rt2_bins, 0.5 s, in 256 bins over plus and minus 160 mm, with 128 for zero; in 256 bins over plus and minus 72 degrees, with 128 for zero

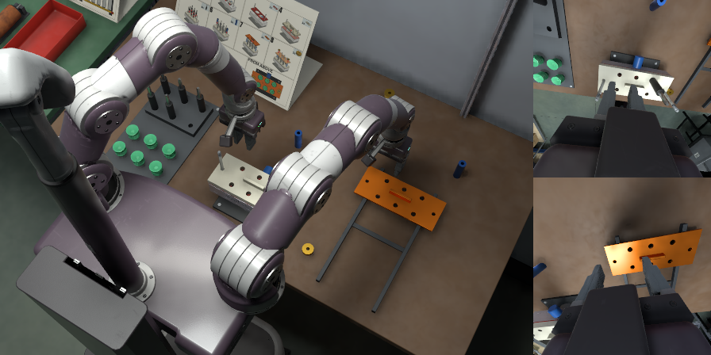R 566 -254 103, -1 0 -100, 1 -100 0, 70. L 395 43 211, -1 -1 -100, 0 -100 1, 25. Base. Camera -250 -457 1573, 38 26 -89, 52 -85 -3

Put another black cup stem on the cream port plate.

0 128 128 128 128 128 128 66 146 222 108 128 128 128 188 128 128 128
